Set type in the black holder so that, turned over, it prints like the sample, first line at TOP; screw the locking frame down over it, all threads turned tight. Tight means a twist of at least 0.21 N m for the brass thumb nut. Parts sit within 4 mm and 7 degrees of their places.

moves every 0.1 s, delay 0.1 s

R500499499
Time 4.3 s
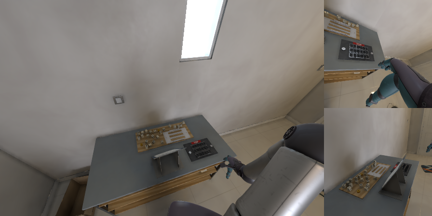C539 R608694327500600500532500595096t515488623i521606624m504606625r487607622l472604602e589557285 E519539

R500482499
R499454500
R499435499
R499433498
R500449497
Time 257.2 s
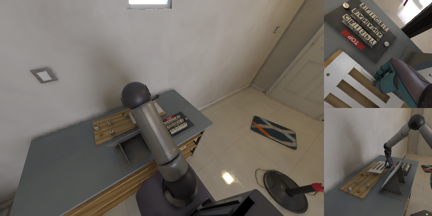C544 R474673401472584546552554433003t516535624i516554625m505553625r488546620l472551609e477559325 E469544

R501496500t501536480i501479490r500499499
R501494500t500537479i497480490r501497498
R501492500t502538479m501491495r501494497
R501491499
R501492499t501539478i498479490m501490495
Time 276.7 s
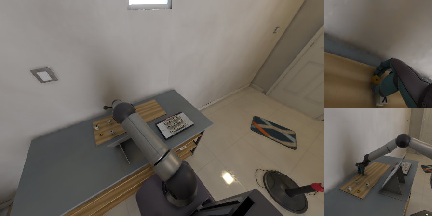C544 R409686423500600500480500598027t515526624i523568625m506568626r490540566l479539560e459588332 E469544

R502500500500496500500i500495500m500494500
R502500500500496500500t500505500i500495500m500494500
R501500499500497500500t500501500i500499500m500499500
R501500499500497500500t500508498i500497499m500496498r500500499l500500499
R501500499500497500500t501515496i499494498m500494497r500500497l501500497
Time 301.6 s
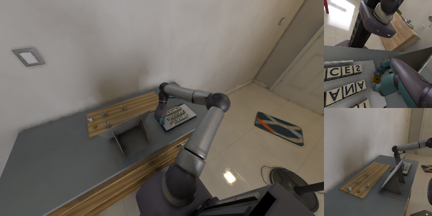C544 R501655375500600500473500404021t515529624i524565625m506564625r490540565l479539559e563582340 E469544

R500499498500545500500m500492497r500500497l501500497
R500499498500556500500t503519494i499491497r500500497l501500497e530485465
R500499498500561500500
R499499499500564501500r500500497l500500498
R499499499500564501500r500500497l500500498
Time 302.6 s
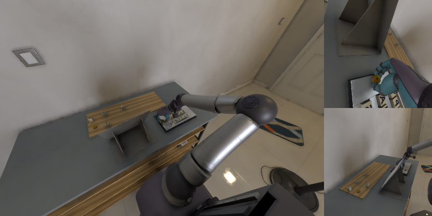C544 R501655375501600499407501537019t514529624i524564625m506563624r490541557l479540552e568556307 E469544

R499500500501560500500r499501499l500501499
R499500500501548500500
R500499500501534500500
R500499500501519500500r500502499l500501499
hold
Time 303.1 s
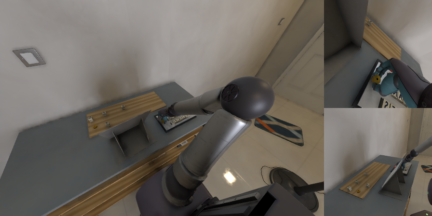C544 R501655375500600499448500585019t514529624i524564625m506563624r490542556l478541551e545539299 E469544

hold
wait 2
Rt502510498i499495499m500497499
R500498500t500501500i500500501m500499500
Rt500498500i500502500m500502500
R500498500500499500500t500496500i500504500m500504500
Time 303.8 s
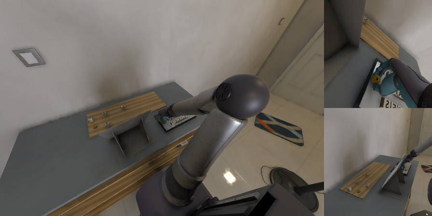C544 R501655375500600500450500587022t514528625i524564626m506564625r490543556l478542551e543538298 E469544

R500498499500494500500t500494499i500508499m500508500r500499502l500499501
R501499498500485500500t501494500r500496504l501498505
R501500498500469500500t501496500i500504500r500499505l500499504
R501500499500455500500t501499500r500499503l501498504
R502499500500444501500r500501505l501499504
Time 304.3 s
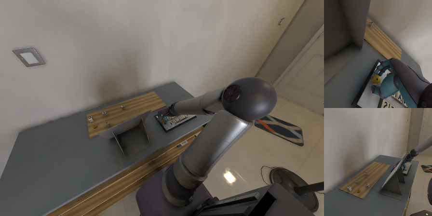C544 R501655375501600500432501574036t515521624i524572625m506572625r490541560l478540555e558545301 E469544

R502498500500439501500l501499504
R502499500500436501500
R501500500500435501500r500500502
R501500500500435500500l500500501
R500500500499435500500
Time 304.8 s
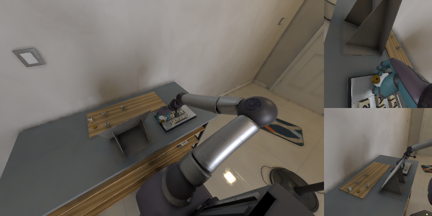C544 R501654375500600501400500493036t515521624i524572625m506572625r490541565l479539559e576570317 E469544

R500500500499435499500r500499501
R499500500499436499500
R499500500499437499500
R499499499499440499500
R498499499499452499500
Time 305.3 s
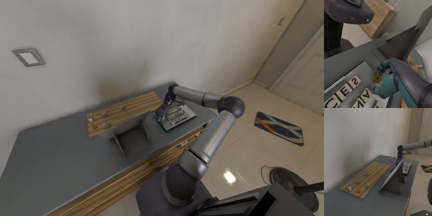C544 R502655375500600500446500416036t515521624i524572625m506572625r490540566l479539560e567582336 E469544

R498499499500466499500
R499499499500481499500
hold
hold
R499499499500499500500
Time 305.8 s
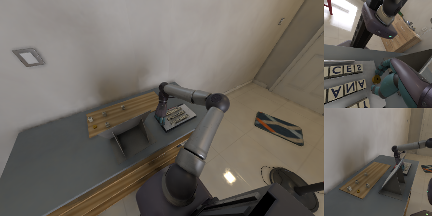C544 R502655375500600500482500402036t515521624i524572625m506572625r490540566l479539560e562583341 E469544

hold
hold
R499500498t500504500i500495500m500496500
R499501498
R499501498i500495500m500496500
R499501498t500503500i500495500m500496500
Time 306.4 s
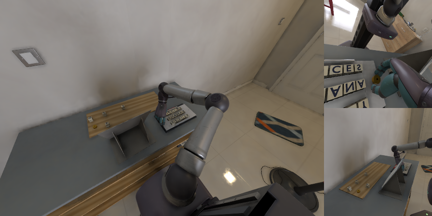C544 R502655375500600500483500401029t515525624i524568625m506569625r490540566l479539560e561583341 E469544

R499501498500501500500t500503500i500495500m500496500
R500500499500502500500i500495500m500496500
R500500499500503500500t500500501i500500499m500496500
R500500499500504500500t500499500m500496500
R500500499500509500500t500503499i499496499m500499499
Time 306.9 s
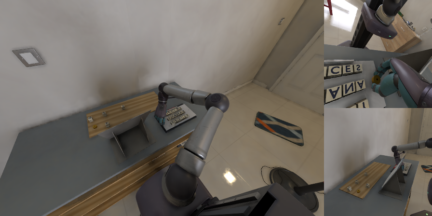C544 R501655375500600500481500402023t515526625i524564625m506564625r490540566l479539560e562583341 E469544

R500500499500516500500t501511497i499492499m500496498r500500498l500501498
R500500499500531500500t501515496i499491498m500495497r500500497l501500497
R500499499500545500500t502514497m500495498l501500497e526491474
R500499499501556500500i499493498r500500497l501501497
R500499499501561500500t504515496i498492498m500494498r500500497l501500498
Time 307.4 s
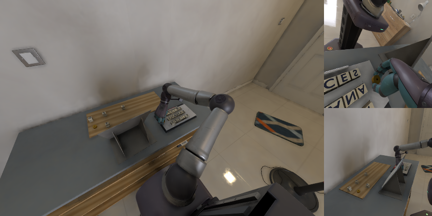C544 R501655374501600500445500417020t513528624i524562625m506563624r490540563l479539557e569580334 E469544

R500499499500563500500t504517495i498491497l500500498
R500500499500564501500t505519494i498490497m500493497r500500497l500500498
R500500499500564501500l500500498
R500499499501564501500r500501497l500501498
R499499499501564500500i498489497l500501498
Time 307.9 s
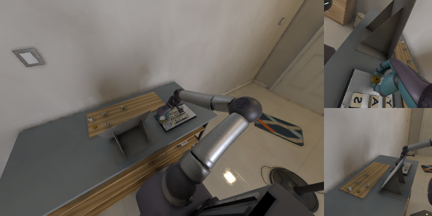C544 R501655375500600499400500492019t514528624i524562625m506562624r490540559l479540553e574566314 E469544

R499500499501564500500
R499500499501563500500r499501499l500501499
R500501499501559500500
R500500499501547500500
R500500499501534499500r500501499
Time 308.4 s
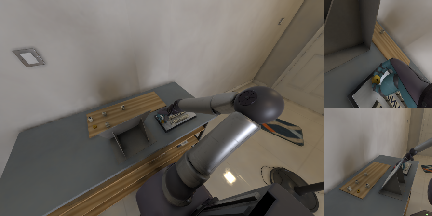C544 R501655375500600499432500573019t513528624i524562625m506562624r490541557l478541551e553543301 E469544

R500500499500519499500
hold
hold
Rt506520494m500494498r500501499
hold
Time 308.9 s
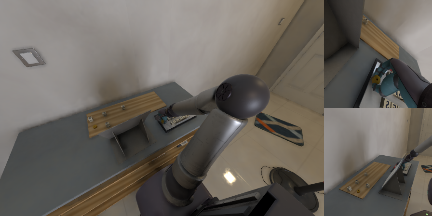C544 R501655375500600500450500587019t514528624i524562625m506562625r490543556l478541551e543539299 E469544

hold
R500499499t503510498i499495499m500497499
Rt499500500i500499500m500500499r500499500
Rt500498500i500502500m500502500
R500498499500499500500t500496500i500504500m500504500
R501499499500494500500t501493499i500510499m500508500r500499502l500499501
R501499499500485500500t501494500i500509499m500508500r500499504l501497503
R501500499500469500500t501497500m500505500l500498505
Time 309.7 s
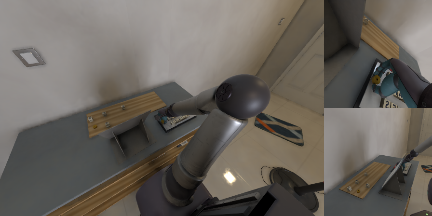C544 R501655375500600499447501585032t514522624i524569625m506569625r490541557l478541552e547540299 E469544

R501499499500455500500i500502500r500499506l500499503
R502498500501444501500t501501500l500500502
R502498501501438501500r500500504l501500502
R502499501500436501500r500500502
R502500500500436500500i500499500r500500502
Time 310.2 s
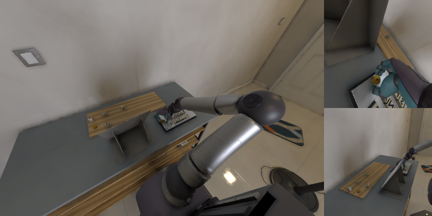C544 R501655375501600500405500530037t515521624i524573625m506572625r490540564l479539557e573561309 E469544

R501500500499436500500l500500502
R500500500499435500500
R500500500499435500500
R499500500499435500500l500500501
R499500499500436500500
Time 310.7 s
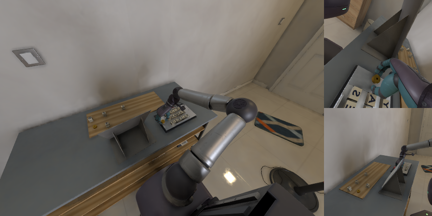C544 R502655375500600501419500441036t515521624i524572625m506572625r490540566l479539559e573579329 E469544

R499500500500440499500
R499499499500452499500
R499499499499466499500e478507520
R499499499499481499500
hold
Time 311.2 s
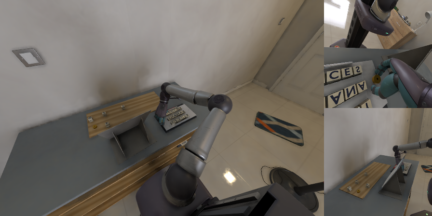C544 R502655375499600500478500402036t515521624i524572625m506572625r490540566l479539559e563584341 E469544

hold
hold
R499500498t500504500i500496500m500496500
hold
R499501498i500496500m500496500
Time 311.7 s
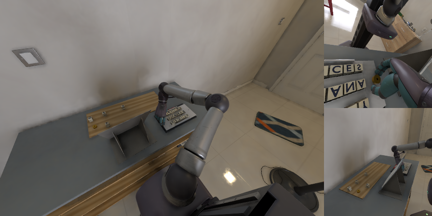C544 R502655375500600499482499402033t515523624i524570625m506570625r490540566l479539559e562584341 E469544

Rt500503500i500496500m500496500
Rt500503500i500496500m500496500
R500500499501502500500i500496500m500496500
Rt500503500i500496500m500496500
R500500499500504500500t500503500i500501500m500501500
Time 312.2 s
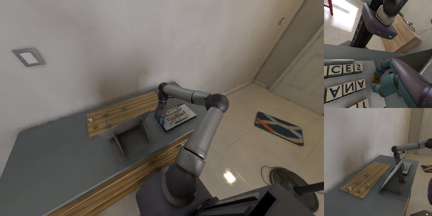C544 R502655375500600500481500402024t515526624i524565625m506565625r490540566l479539559e562584341 E469544

R500500499500508500500t500499500i499500500m499500500
R500500499500516500500t501506499i499497499m500497499l500500499
R500500499500531500500t502513497i499492498m500492498r500500497l501500497e519497484
R500500499500545500500t502520494i499490497m500491496
R500500499500556500500r500500497l501501497
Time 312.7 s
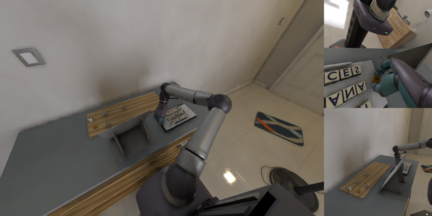C544 R501655375500600500459500409021t514528624i524563625m506563625r490540564l479539558e567582337 E469544

R500500499500561500500t503519494i499490497m499491496r500500497l501501497
R500500499500563501500
R499500499500564501500t505518495m500491497r500500497l500500498
R499500499501565501500r500500497l500500498
R499500499501565500500
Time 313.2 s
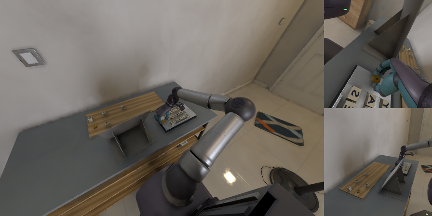C544 R501655375501600500404501473019t513529624i525563625m506563625r491540560l479540554e575570318 E469544

R500500499501565500500
R499500499500564501500t504519494r499501498l500501499
R499500499500563501500
R499501499501559501500
R499501499501548500500t505519494r500501499l500501499
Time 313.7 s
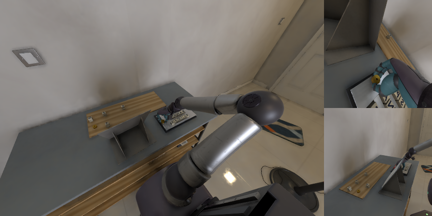C544 R501655375500600499421501561019t513528624i525562625m506562625r490541557l479541552e559547302 E469544

R500500499501534500500
R500500500501519500500
R499500500501509500500t507520494i498492498r500502499
hold
R499500499
